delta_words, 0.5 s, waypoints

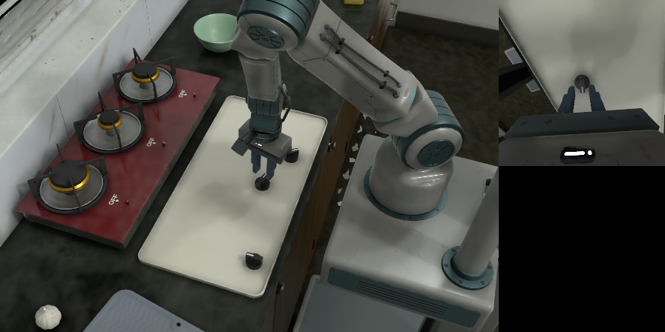R 43 1011 907, 0 100 1, -83 -1 55, 26. Camera 1067, 1 74 67, 100 -1 0

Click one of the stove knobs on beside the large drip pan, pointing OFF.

R left 3 down 27 cw 1
